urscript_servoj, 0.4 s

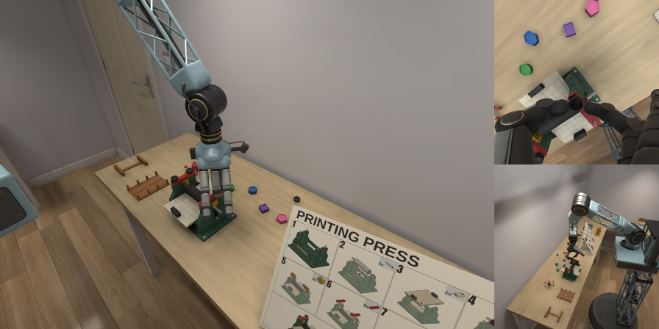R joints -24 58 -38 122 80 31 61, 573 -79 142, 0 -1 -100, -75 -67 0, 24, tips 0 -25 158, 30 125 156, 0 22 161, -30 124 157. Torso joints 749. Base. Camera 148 -519 640, 66 50 -56, 58 -81 -3
servoj([-0.4194, 1.0079, -0.6618, 2.1370, 1.4009, 0.5494, 1.0698])
rq_move(215)
set_thumb([0.000, -0.025, 0.158])
set_index([0.030, 0.125, 0.156])
set_middle([0.000, 0.022, 0.161])
set_ring([-0.030, 0.124, 0.157])
set_torso([0.749])
set_base([0.000, 0.000, 0.0000])

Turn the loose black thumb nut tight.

servoj([-0.3536, 0.9706, -0.5874, 2.1361, 1.3500, 0.4851, 0.4067])
set_index([0.030, 0.125, 0.157])
set_ring([-0.030, 0.124, 0.156])
